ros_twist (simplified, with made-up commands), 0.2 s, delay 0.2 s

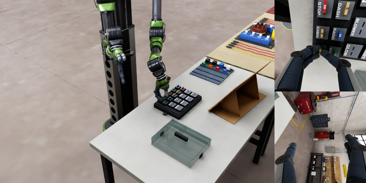R 503 -469 1258, 85 -49 -17, 15 -8 99, 126, tips 0 -75 146, 12 74 147, -12 74 147. L 464 -147 893, -10 -1 -99, 99 9 -11, 0, tips 0 8 145, 12 -8 146, -12 -8 146. Base. Camera 1425 -1189 1966, -61 54 -58, 68 73 -4

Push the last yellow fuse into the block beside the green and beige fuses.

right_twist: {linear: {x: 0.000, y: 0.000, z: 0.000}, angular: {x: 0.00, y: 0.00, z: 0.00}}
right_gripper: {position: 0.126}
right_thumb: {thumb_x: 0.000, thumb_y: 0.000, thumb_z: 0.000}
right_index: {index_x: 0.000, index_y: 0.000, index_z: 0.000}
right_middle: {middle_x: 0.000, middle_y: 0.000, middle_z: 0.000}
left_twist: {linear: {x: 0.004, y: -0.004, z: 0.015}, angular: {x: -0.01, y: -0.02, z: 0.00}}
left_gripper: {position: 0.000}
left_thumb: {thumb_x: 0.000, thumb_y: 0.044, thumb_z: 0.014}
left_index: {index_x: 0.000, index_y: -0.047, index_z: 0.016}
left_middle: {middle_x: 0.000, middle_y: -0.047, middle_z: 0.016}
cmd_vel: {linear: {x: 0.000, y: 0.000}, angular: {z: 0.00}}
